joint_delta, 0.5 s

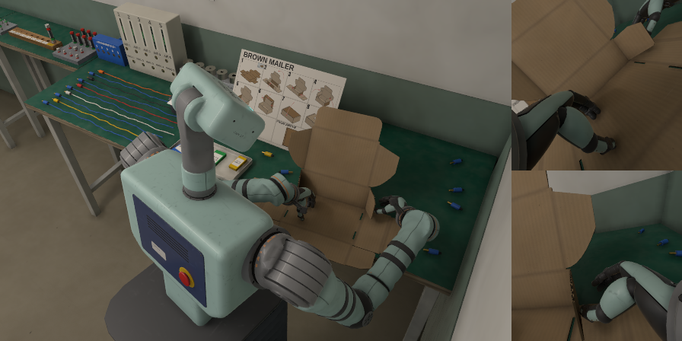R joints 30 13 8 83 81 -84 42, 560 -146 36, -13 81 -57, 99 6 -14, 37, tips 13 15 104, 17 65 106, 3 65 106. L joints 32 16 -51 116 35 -119 115, 413 15 16, 6 -16 -99, -98 -19 -3, 46, tips 13 -10 105, 18 -69 105, 4 -68 105. Torso joints 237. Base. Camera -279 -512 1037, 49 53 -70, 70 -72 -5

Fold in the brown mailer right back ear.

R464495430524533593506472t501519496i500486497m500493498 L497507497490502523499503t500500500i500500501m499495502 T499 B500500500
